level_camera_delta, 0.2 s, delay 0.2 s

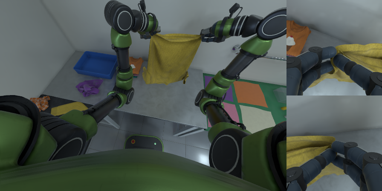R 309 303 491, -8 70 71, 97 22 -11, 0, tips 0 -6 146, 12 5 148, -12 3 148. L 37 303 515, 20 70 68, 97 -24 -4, 0, tips 0 7 143, 12 -6 145, -12 -7 145. Base. Head 5 62. Camera 784, 0 89 46, 100 0 0

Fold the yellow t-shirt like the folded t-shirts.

R500499497500500500500t500519490i500484492m500483491 L499499498500500500500t500489495i500507497m500509496 B435506500
